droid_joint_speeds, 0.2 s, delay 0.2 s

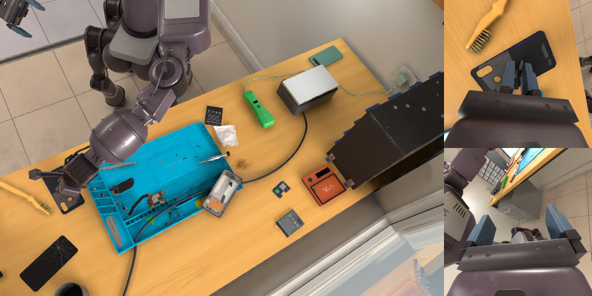R joints -4 51 17 144 -59 46 -29, 428 -224 138, 27 95 -15, 72 -30 -62, 94. L joints 108 40 -83 47 -63 54 -57, 906 81 21, 13 -49 -86, -97 -23 -2, 15. Torso joints 96. Camera 1156 505 1077, -45 1 -89, -25 96 13

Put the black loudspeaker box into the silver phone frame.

[0.01, 0.00, -0.01, -0.01, 0.00, 0.00, 0.01, 0.00, 0.09, 0.35, 0.05, 0.38, 0.04, 0.18, 0.04, 0.87, 0.000]
